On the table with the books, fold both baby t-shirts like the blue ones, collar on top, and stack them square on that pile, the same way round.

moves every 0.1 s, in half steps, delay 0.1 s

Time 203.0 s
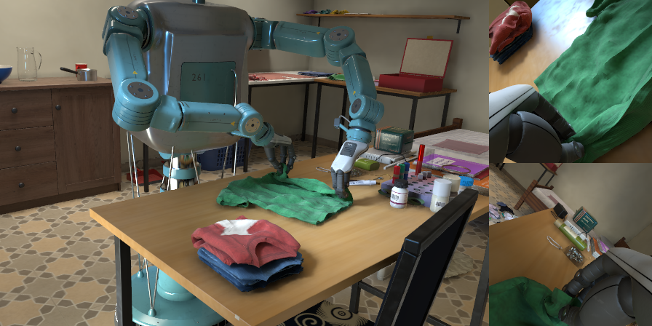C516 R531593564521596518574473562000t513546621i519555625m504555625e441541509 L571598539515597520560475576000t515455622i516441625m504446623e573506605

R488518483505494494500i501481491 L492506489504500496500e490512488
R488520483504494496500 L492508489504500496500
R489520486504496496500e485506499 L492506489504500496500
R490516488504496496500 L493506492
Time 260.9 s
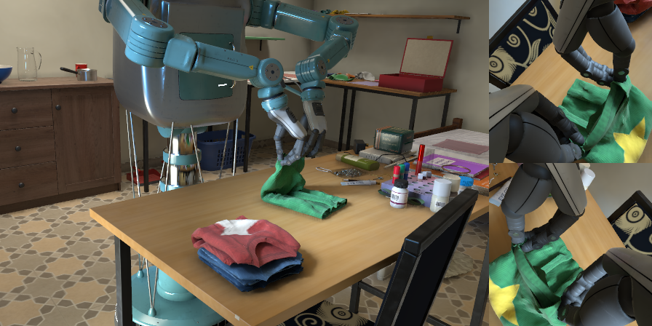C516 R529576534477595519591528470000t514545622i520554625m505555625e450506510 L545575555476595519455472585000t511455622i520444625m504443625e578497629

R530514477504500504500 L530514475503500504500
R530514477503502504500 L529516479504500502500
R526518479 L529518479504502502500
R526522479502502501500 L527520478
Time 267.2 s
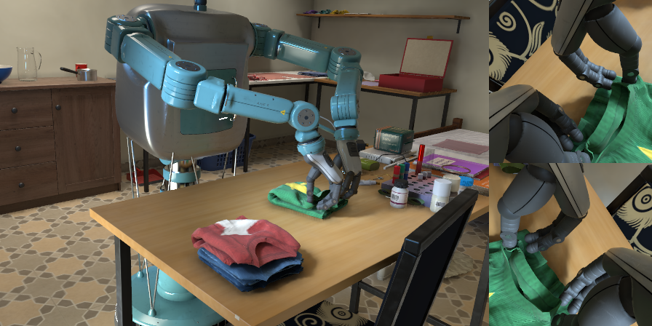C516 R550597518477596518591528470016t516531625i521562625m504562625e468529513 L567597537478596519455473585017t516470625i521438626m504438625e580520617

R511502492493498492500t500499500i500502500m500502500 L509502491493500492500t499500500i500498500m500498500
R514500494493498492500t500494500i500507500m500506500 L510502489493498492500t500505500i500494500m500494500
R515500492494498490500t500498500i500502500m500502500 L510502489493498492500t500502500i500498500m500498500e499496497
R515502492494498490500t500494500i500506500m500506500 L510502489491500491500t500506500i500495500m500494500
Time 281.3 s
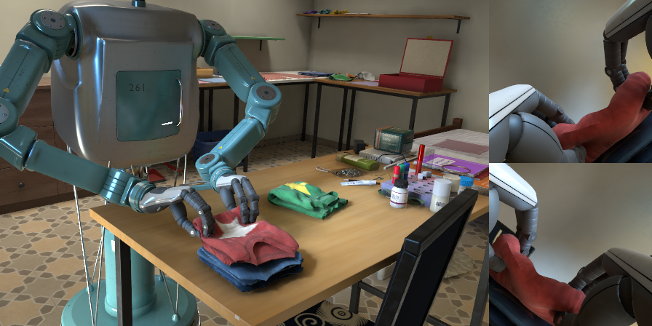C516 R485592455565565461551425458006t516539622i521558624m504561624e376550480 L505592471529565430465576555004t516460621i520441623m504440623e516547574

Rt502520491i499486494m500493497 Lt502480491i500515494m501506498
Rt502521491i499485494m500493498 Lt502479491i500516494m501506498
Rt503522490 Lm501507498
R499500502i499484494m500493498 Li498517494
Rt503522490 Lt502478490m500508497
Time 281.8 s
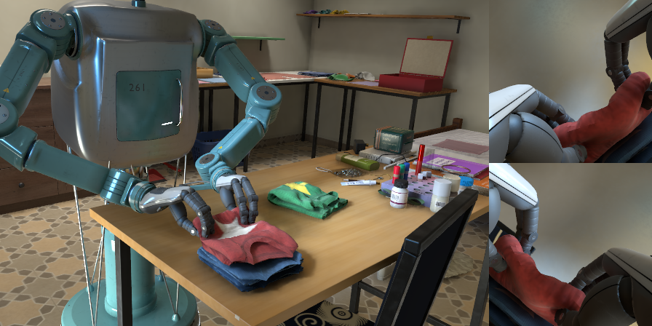C516 R485592456565565462551425458003t516540622i520558624m504558624e376550480 L505592471529565430465576555003t517460622i522442624m505441624e516547574

Rt503523489i499482493m501493497 Li498518493
R498500499i500482493m501493497 Lt502477489m500508497
Rt503524489m501492497 Lt502476489i501518492
hold
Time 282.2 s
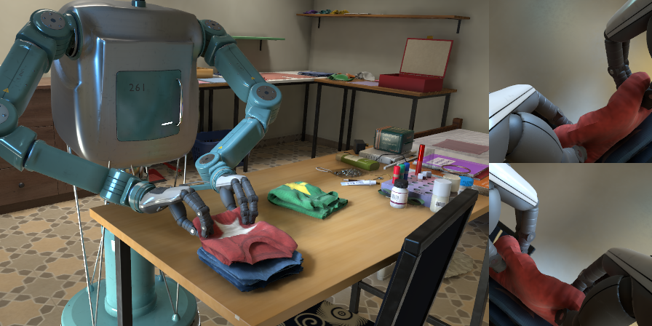C516 R485592456565565462551425458003t515540622i519558624m504557624e375550480 L505592471529565430465576555003t516461622i520442625m504443624e516547574

Ri501482492 Li500519492m500508497
Rt503525488i500481492 L498502499
Lt502476489
L499500502t502475489
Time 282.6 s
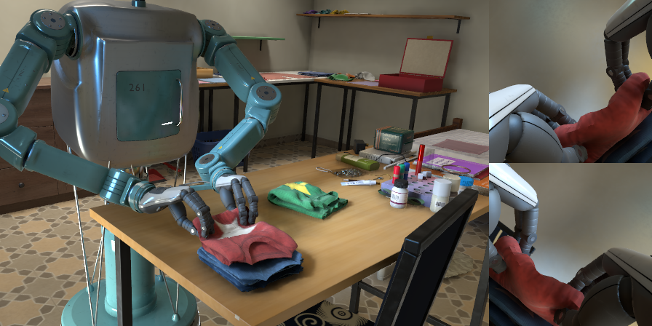C516 R485592456565565462551425458003t515540622i518558624m505557624e375550480 L504593471529565430465576555002t517461622i523443625m504443624e516547574

Lm501508497
Li497519492
Lt502475488m501509496
Lt502474488
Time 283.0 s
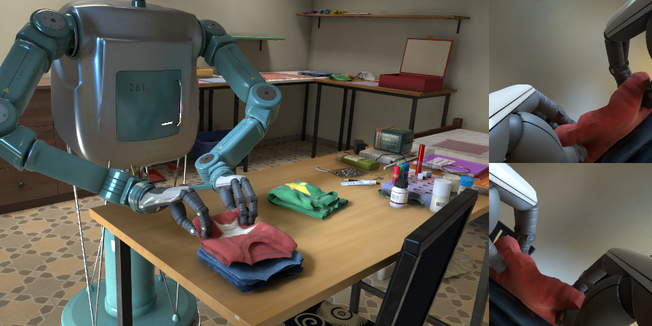C516 R485592456565565462551425458003t515540622i517558624m505557624e375550480 L505592471529565430465576555002t515460623i520442625m504443624e516547574

Li500520491
Lm500509496
Li502521491
R500498500e502494496 L501496498
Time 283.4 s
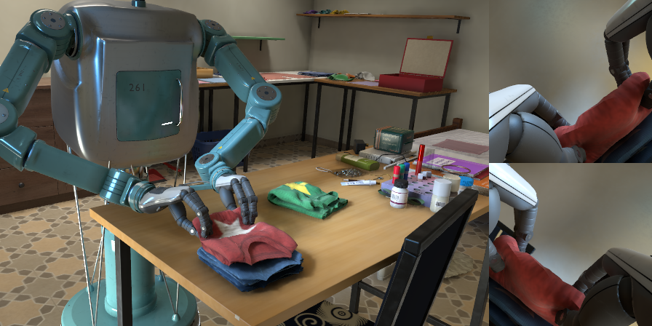C516 R485592456565565462551425458003t515540622i517558624m505557624e375550480 L505592471529565430465576555002t514461623i516442625m504444624e516547574

R500492500e501492494 L501492498
R501486498e498492495 L501488498
R501484498e498492495 L501484498
R503480499 L501480498
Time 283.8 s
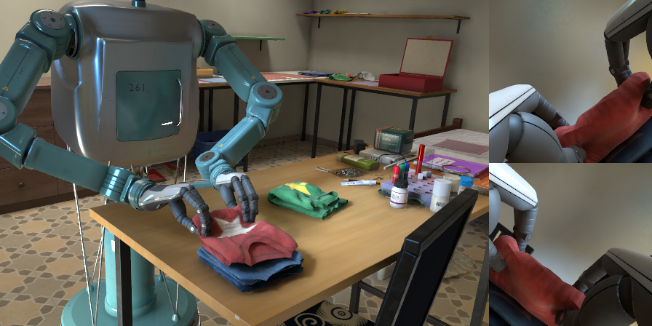C516 R485590455565565461550425458003t515540622i517558624m505557624e375548479 L505590471529565430465576555002t514461623i516443625m503444624e517546574

R503480499 L503478499
R504476497 L504476497
R502474496 L504476497
R502474496 L502476496
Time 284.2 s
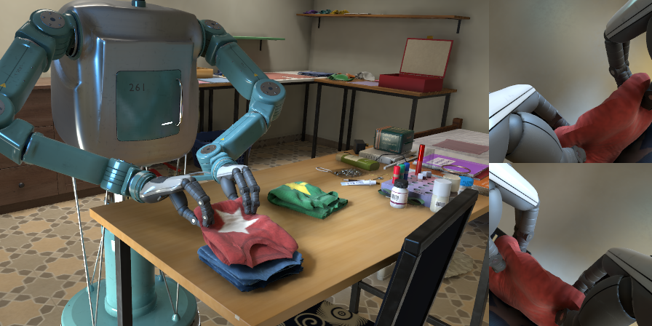C516 R486585455565565462551425458003t515540622i517558624m505557624e375546477 L505585470529565430465576555002t514461623i516443625m503444624e519544574

R504476497 L504476496
R505474494 L504474496e509480496
R506472492 L506472492
R509470491499500497500 L509470491
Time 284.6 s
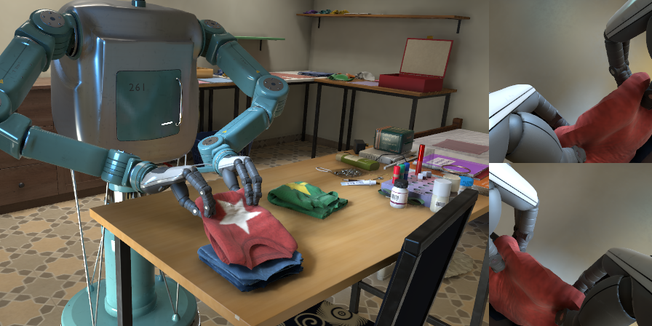C516 R487580454565565462550425458003t515540622i517558624m505557624e374543476 L506580469529565430465576555002t514461623i516443625m503444624e521540573

R511472487 L510470489498500499500
R513470487498498499500 L511470487
R513468487e508480488 L513470487498498499500
R512470486e508480488 L514468485
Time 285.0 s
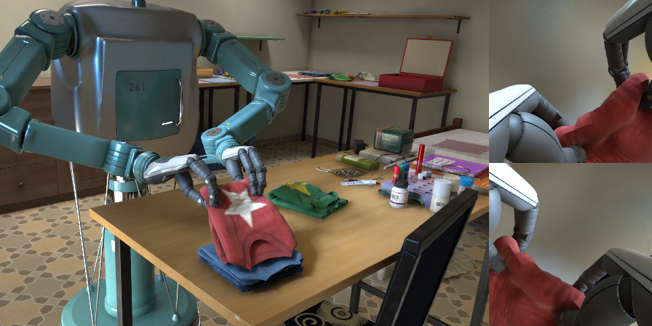C516 R489573451566564462550424459003t515540622i517558624m505557624e376541474 L509573467530564429465576554002t514461623i516443625m503444624e523537573

R513470484498500499500e509484491 L514470485
R515472483e511488492 L514472485499500497500
R518470482499500497500m500492497e513488493 L517470484
R519470480499498497500 L519472480498500499500
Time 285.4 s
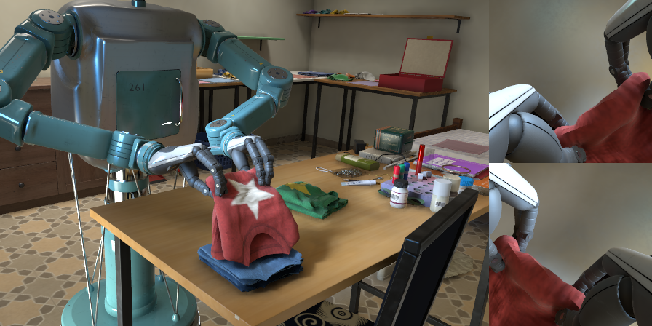C516 R492567448567563461549423460003t515540622i517558624m505557624e378538473 L512567463531563429466577554002t514461623i516442625m503444624e524534571

R519472480 L517472479498498499500
R516478481t504526488 L516478481498498499500
R515480483498500499500 L515480483e500484491
R515482483 L514482485e500482491
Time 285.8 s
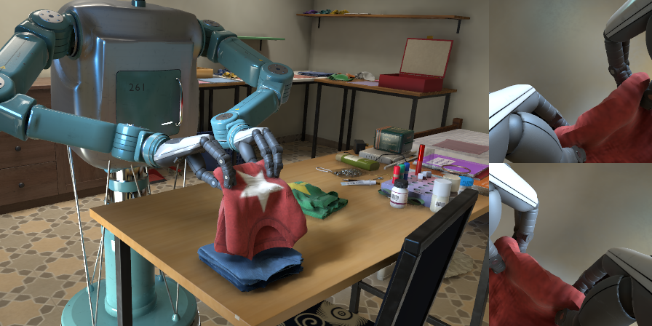C516 R496562444568563461549422461002t515540623i517558624m504556624e381535471 L516562459532562429466578553002t514461623i516442625m503444624e523531570

R514484485 L512484486
R513486487i503480492 L511486487
R513488488500498500500m500492496 L513488488500498500500
R511490487 L513490488
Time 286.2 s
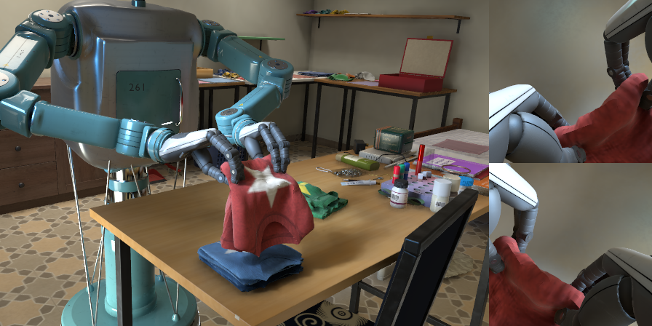C516 R499559441568562461549422461002t517539623i526556625m504557625e383534471 L518559457532562429466578553002t514461623i516442625m503444624e523529568

R508492488t502527487m500491496 L509492491
R505494494t502528487i493484493 L505494494
R504496497i492484493m501491496 L504496497
L501498498
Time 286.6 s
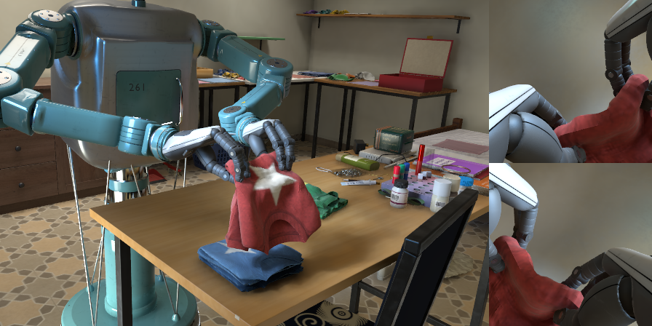C516 R500558439568562462549422461001t516540623i526555625m503556624e384533471 L520558455532562429465578552002t514461623i516442625m503444624e523528568

Ri495481491m501491496
hold
hold
hold
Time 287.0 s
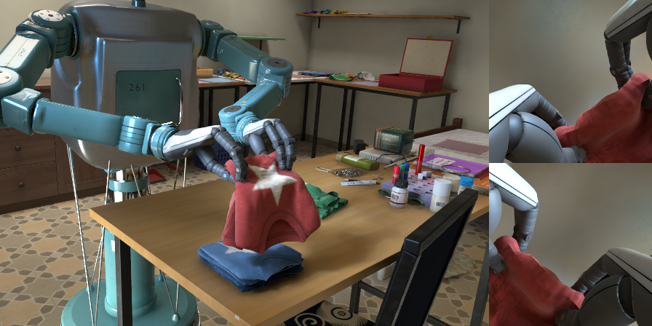C516 R501558439568562462550422461001t513540623i517557625m504555624e384533471 L520558455532562429465578552002t514461623i516442625m503444624e523528567

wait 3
R502500496 L504502497
R506502492 L506502492
R511504487 L511504487498500499500
R514504485498500499500 L514504485
R516506481 L516506481
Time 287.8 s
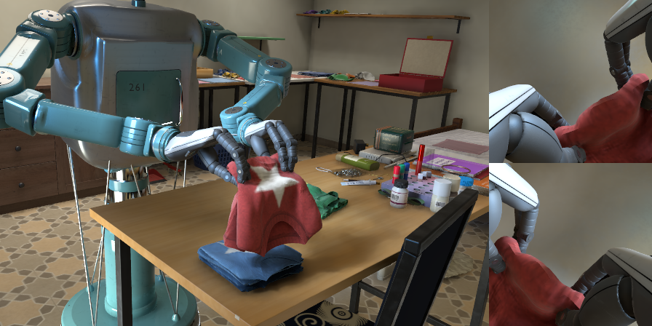C516 R502558438568562462549422461001t513540623i517557625m504555624e386534471 L521558453533562429466578552002t514461623i516442625m503444624e522528567

R517506479 L517506479498500499500
R516506481e521502502 L516506481
R514508485e519502503 L514506485
R513510488499500497500e517506506 L511510487
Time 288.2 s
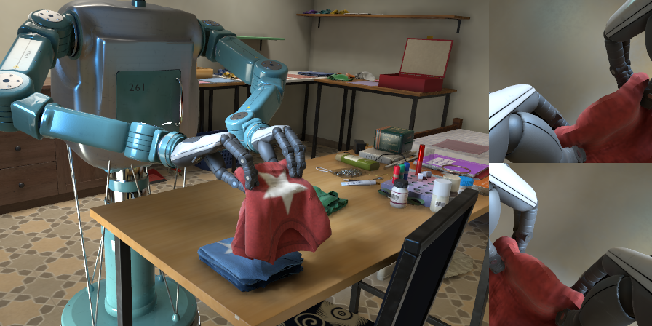C516 R506560433568562461549422462001t513540623i517557625m504555624e391535472 L525560449533561428466579552002t514461623i516442625m503444624e518530564

R508514488e514510507 L509514491
R507518490e514512507 L508518493
R506520492e512514508 L506520492
R505520494e512514508 L505520494
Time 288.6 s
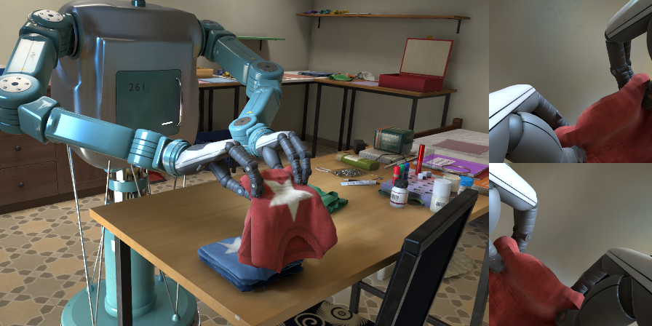C516 R507562431569561461548421462001t513540623i517557625m504555624e393537473 L526562447533561428466579552002t514461623i516442625m503444624e516531563

R504518497e507514508 L504518497
R499516502 L499516502
R495514506 L496514504
R490512511 L490514511
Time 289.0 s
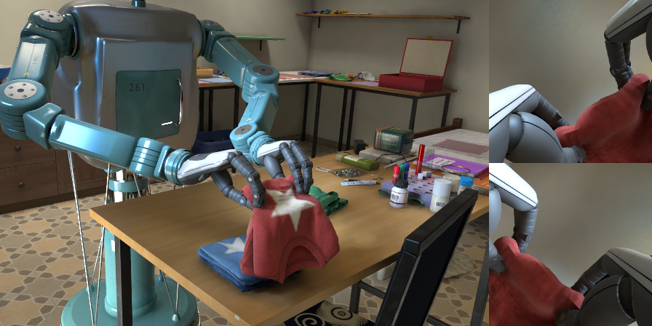C516 R508567431569561461549421462001t513540623i517557625m504555624e394540475 L527566447533561428466579551002t514461623i516442625m503444624e513533562

R486512515 L487512516
R484514519 L486512520
R482512518 L484512519e511502510
R484512519 L481514520
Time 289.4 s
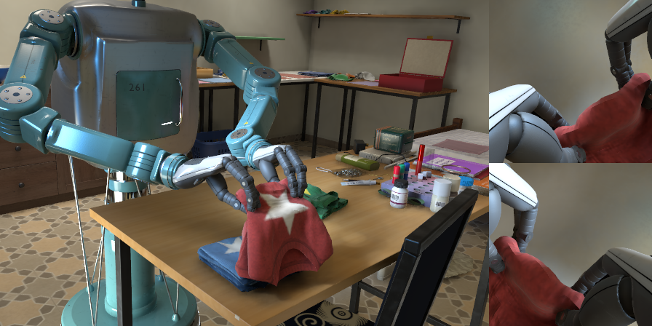C516 R505569433569561461548421462001t513540623i517557625m504555624e392542475 L525569449533561428466579551002t514461623i516442625m503444624e515535564

R483514521 L483512521
R480514521 L482514522
R480514521 L482514522
R482514522 L480514521
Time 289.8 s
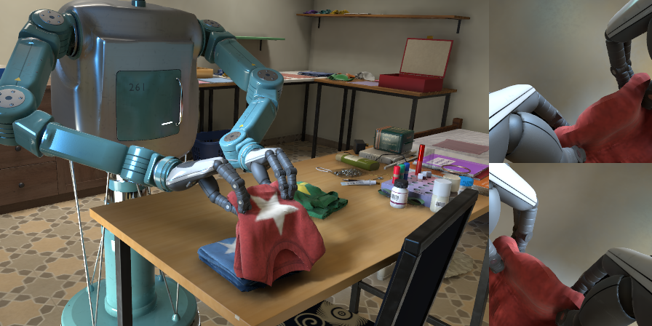C516 R501572438569561461548421462001t513540623i517557625m504555624e386544476 L520572454533561428466579551002t514461623i516442625m503444624e517537567

R483514521 L481514520
R481518520 L483518521
R481520520e484504501 L483520521
R483520521 L484520519e502508505
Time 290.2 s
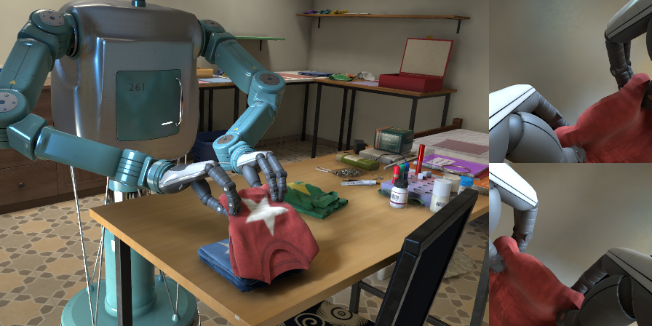C516 R497575443569561461548421462001t513540623i517557625m504555624e383545477 L516575459533561428466579551002t514461623i516442625m503444624e518539569

R485520517 L482520518
R487522518 L485520517
R486520515 L486522515
R488520514 L489522513
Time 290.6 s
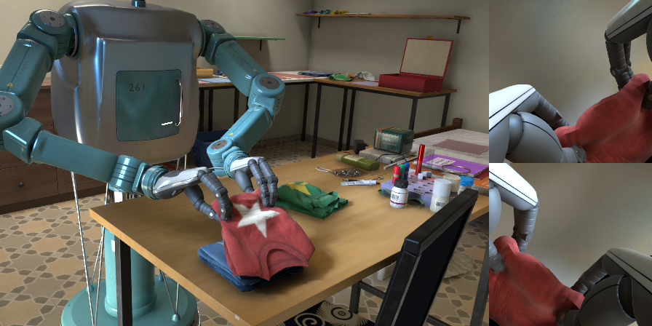C516 R494580447569561461548421462001t513540623i517557625m504555624e380547478 L513580463533561428466579551002t514461623i516442625m503444624e518542571

R489522513 L489522513
R489522513 L489522513
R490522511 L490520511
R491520509 L491520509
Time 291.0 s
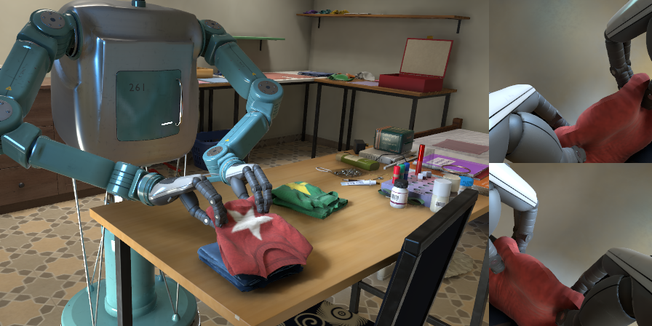C516 R492584449569561461548421462001t513540623i517557625m504555624e379550479 L511584465533561428466579551002t514461623i516442625m503444624e516545572

R494520508 L494520508
R495518506 L495518506
R495520506501500503500 L496518504
R496518504 L496518504502500501500e495502497
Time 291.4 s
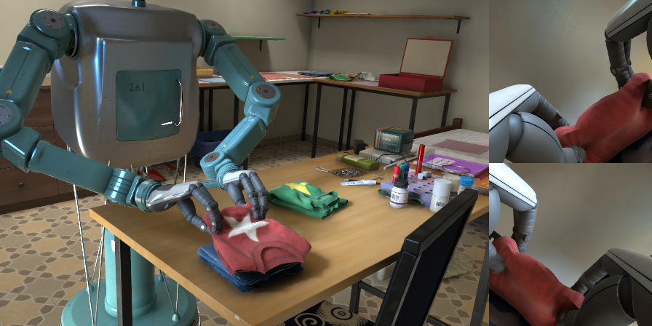C516 R490588451569561461549421462001t513540623i517557625m504555624e378551481 L509588467533561428466579551002t514461623i516442625m503444624e515547572

R498516504502500501500 L496516504
R498512504502500501500 L498512504
R498508504 L499510502502500501500
R499506502
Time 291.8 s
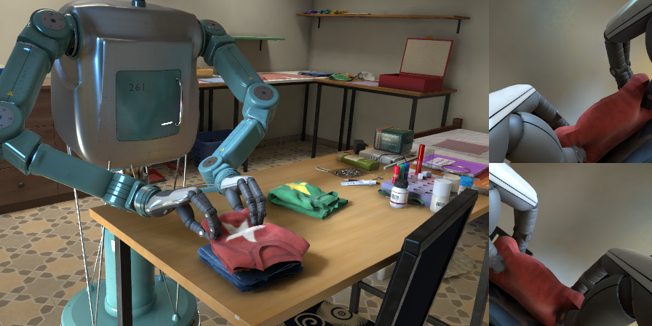C516 R490591452568562462549422462001t513540623i517557625m504555624e378552481 L509591468533562429466578552002t514461623i516442625m503444624e514547572

hold
hold
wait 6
R500498500
Re499498493 L500498500e507504499
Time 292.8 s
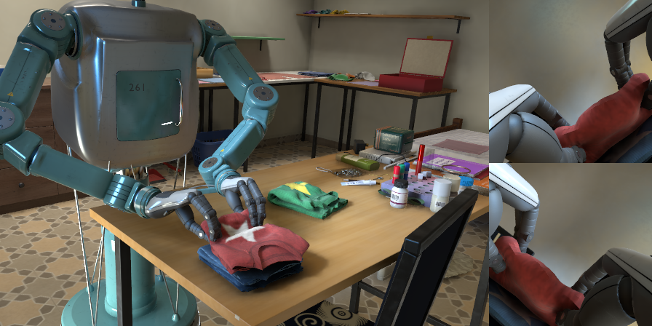C516 R490592452568562462550422462001t513540623i517557625m504555624e378552482 L509592467532562429465578553002t514461623i516442625m503444624e514547572

R500498500e497504487 Le513508500
R500498500e494512486 L500498500e521514499
Re490516484 Le523518498
Re489520481 Le526522497
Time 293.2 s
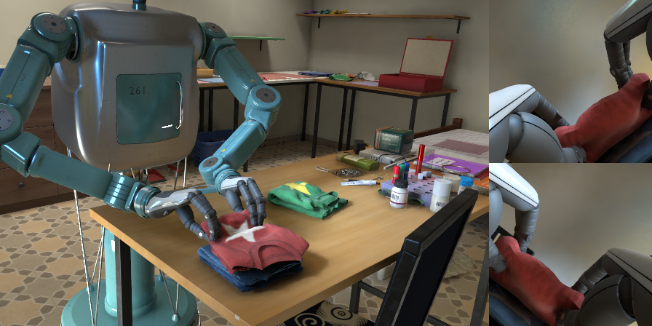C516 R490592452568562462550422462001t513540623i517557625m504555624e377554479 L508592468532563429465578553002t514461623i516443625m503444624e518550572

Re490522479 Le529524496
Re490524479 Le530526495
Re490526479 Le530528495
Re492524480 Le528528494
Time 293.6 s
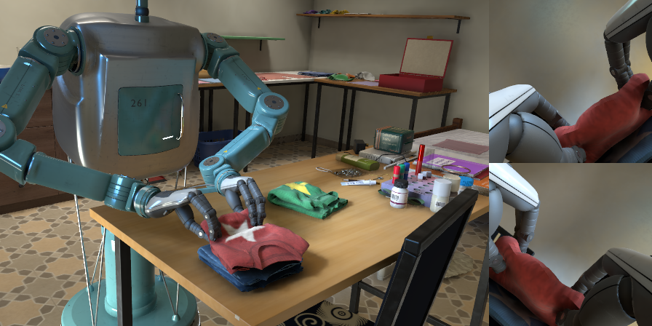C516 R489592452568562462550422462001t513540623i517557625m504555624e375559475 L509592468532563429465578553002t514461623i516443625m503444624e524556571

Re494522481 L500500500e525526495
R501500498e496520482 Le521524493
Re496518485 L500500500e517522493
R500502500e496514489 L500502500e513518496
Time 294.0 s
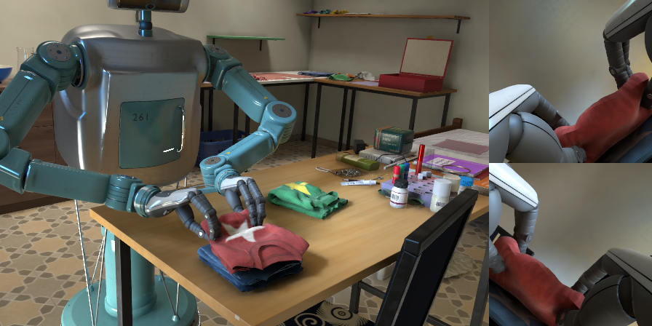C516 R490592452568562462550422462001t513540623i517557625m504555624e374564471 L508591468532563429465578553002t514461623i516442625m503444624e529561570

Re499510493 L500502500e508512497
Le504506497
hold
hold
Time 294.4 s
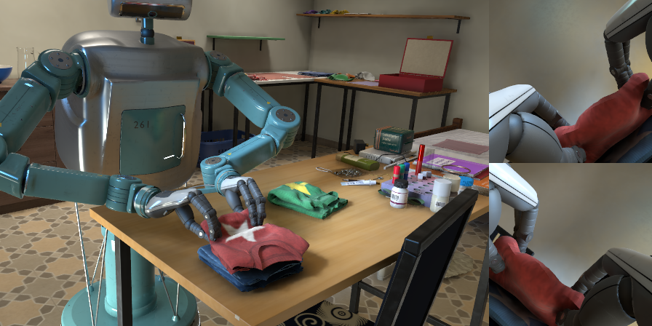C516 R490592452568562462550422462001t513540623i517557625m504555624e374565470 L509592468532562429465578553002t514461623i516442625m503444624e530562569

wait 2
Rt504521492i503484494m501494498 Lt504479491i504517493m501507497
Rt504516494i503487495m501496498 Lt503483493i504514495m501505498
Rt503514495i503489496m501497499 Lt502485494i502513495m501504498
R499500502t501505498i501495498m500500499 L499500502t500494498i499506498m500501499
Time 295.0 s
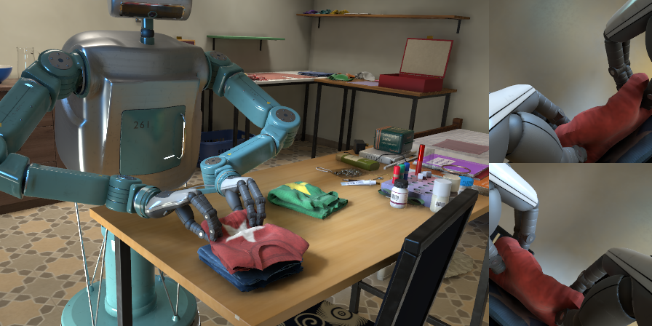C516 R490592452568562462550422462002t515540624i520557625m504555624e374565470 L509592468532562429465578553002t516461623i522443625m504444625e530562569

Rt500497500i501501499m500503500 Lt499502501i499499500m500497501
Rt500494501i500502500m500504501 Lt499505501i500497500m500497501
Rt500494501i500502500m500504501 Lt500505501m500497501
Lt500503500i500499500m500499500
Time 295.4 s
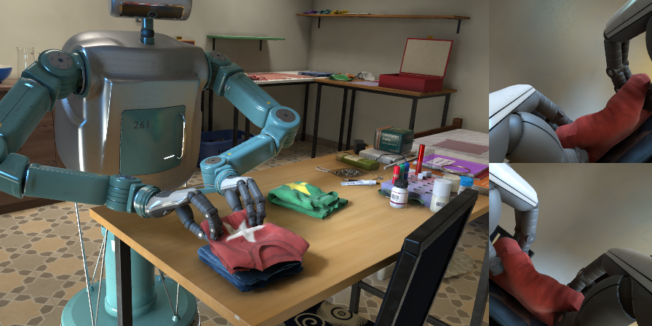C516 R489592452568562462550422462009t515535624i521559625m504559625e374565470 L508592468532562429465578553009t515465624i521441625m504441625e530562569

Rt500495500i500505500m500504500 Lt500505500i500496500m500495500
R497502501t500499500i500502500m500501500 L499500502t500501500i500499500m500499500
R496502503t500496500i500505500m500504500 L496502503t500504500i500495500m500495500
R496500503 L496502503i500497500
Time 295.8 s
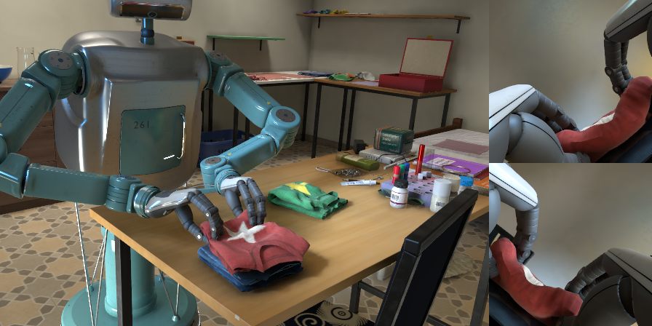C516 R489592452568562462550422462016t515531625i521562625m504562625e374565470 L508592468532562429465578553016t515469624i521438625m504438626e530562570

R498500504 L496500503
R495500506 L495500506
R493500510 L493502510
R489502513 L489502513
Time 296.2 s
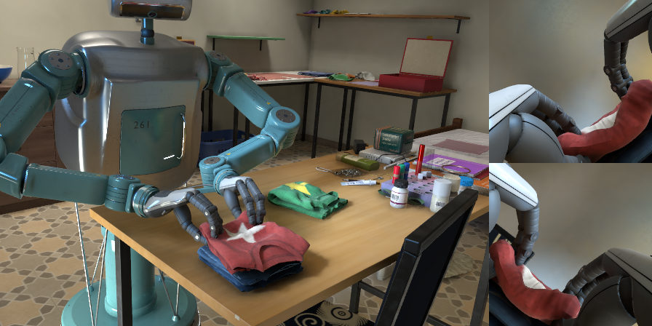C516 R488592453568562462550422462022t515528625i521565625m504565625e373565470 L507592469532562429465578553022t515472624i521435625m504435625e530563570

R488502514 L488502514
R486502515 L487502516
R485502517 L485502517
R485502517502500501500 L485502517
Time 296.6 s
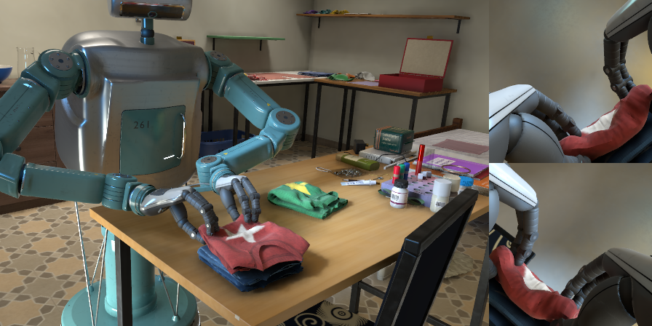C516 R486592456568562462550422462022t515528625i521566625m504565625e370565471 L505592472532562429465578552022t515472624i521435625m504435625e530564571

R487502516 L487502516
R488502514 L488502514e500500500
R490502511 L490502511
R494502508 L493500505
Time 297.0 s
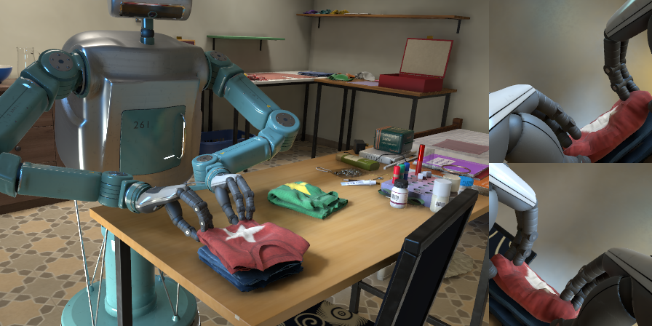C516 R483592460568563462550423461022t515528625i521566625m504565625e368566472 L502593475532562429465578553022t515472624i521435625m504435625e530565572

R495500502 L499500506
R493496496499500502500t500501500i500499500 L505496507503502499500m500501500
R487492489500500504500 L513492511504502500500
R482490482499498506500m500499500 L519490516507504499500t500499500i500501500
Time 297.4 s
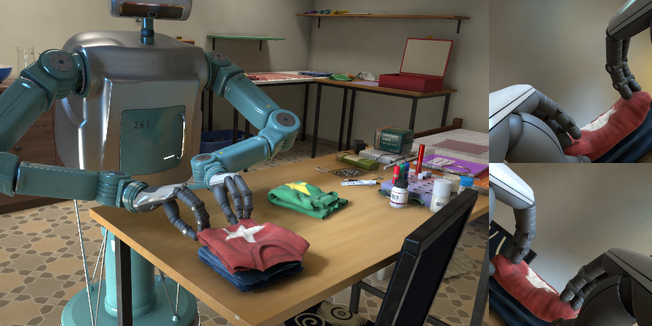C516 R481592459567563462551423461022t515529625i521565625m504565625e367564471 L502592477532563429466577554021t515471624i521435625m504435625e532564573

R476488477500498509500 L523488521510506498500
R472486475500498509500t500501500 L527486522510508498500m500501500
R472486475500496509500i500499500 L529486523510508498500e537468529
R473486473499494511500i501500500 L528488525510508498500e534466530
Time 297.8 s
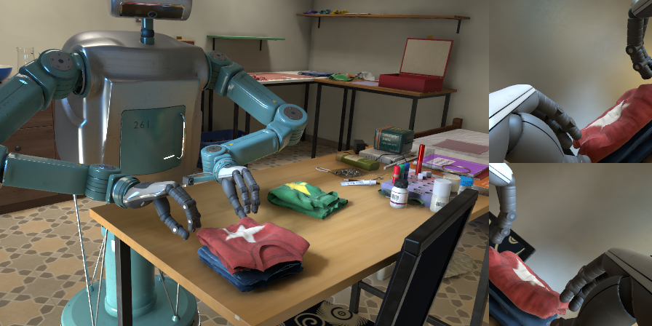C516 R476590455564567463556426462020t515529625i521565625m504564625e361558470 L507590481530567432469574560020t515471624i521436625m504436625e539559579

R477490475501494512500i500499500m500499500 L525490521509508500500t500499500i500501500e531468531
R479492480502494510500t500501500i500500501 L522492518509510500500m500501500
R486498479501492507500i500499500 L521496511508510502500t500497500i500502500
R494498477502490505500 L523498503506510501500t500499500i500501500
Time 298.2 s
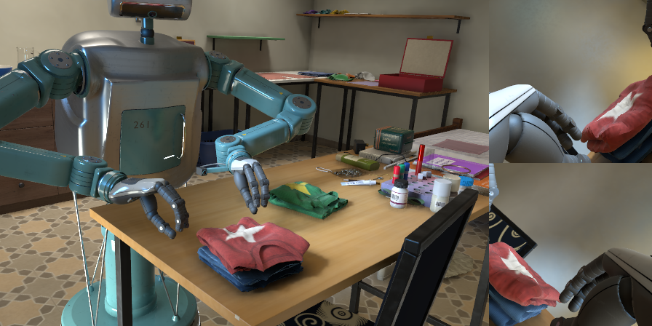C516 R471588450560572466563431465019t515530625i521564626m504563625e356551470 L512588486525572435474570567018t515470624i521437625m504437625e544553585

R505500471504490504500i500498500m500499500 L529500492505510503500
R513500464504490506500t500501500i500499500 L535500484505510503500m500501500
R520502456502490505500 L542500474505510503500
R525500450502490505500i500499500 L547500468506510501500e509472500
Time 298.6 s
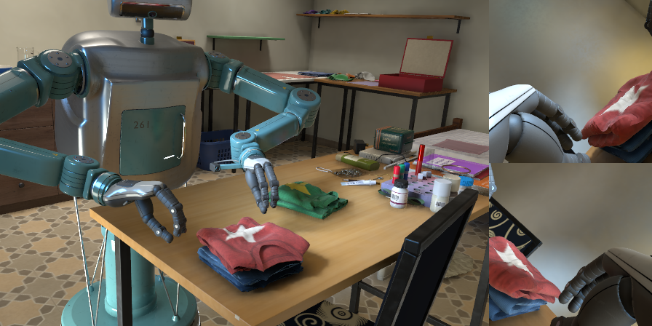C516 R472588444560575472568434468017t515531625i521562626m504563625e358549468 L518588484520575436478567571016t515469624i521438625m504438625e547549589

R528500449502490505500m500499500 L546502465506510501500t500499500i500501500e505474494
R530500448502492505500 L545502464506510501500e502478492
R528502453503492504500 L542500465504508502500e500484491
R525500459503492504500t500501500 L538500468504506502500m500501500
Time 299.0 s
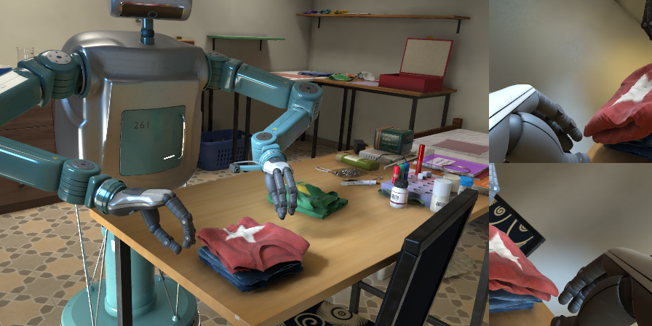C516 R478588433559578477572437472015t515531625i521562626m504562625e366548465 L528588476515578439483563576015t515468624i521438625m504438625e548544587

R521500468 L530500475504504502500
R516498477499498502500 L520498483502504501500
R508500488499498502500 L511500492
hold
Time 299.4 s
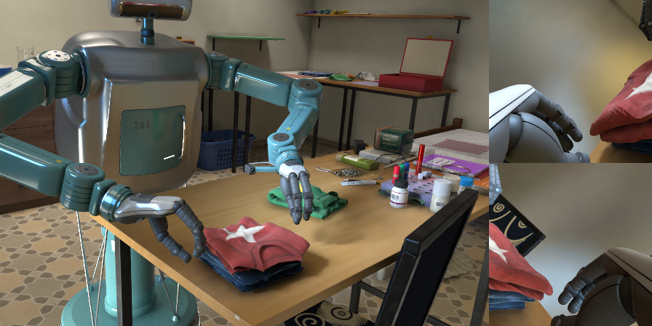C516 R482588427558579480574438474015t515532625i521562626m504562625e371546463 L533588472512579439485562577014t515468624i521438625m504439625e547543585

R501500498 L501500498
hold
L500500500
R499500502t500499500m500501500 L499500502t500501500i500499500m500499500
R495500506 L495502506
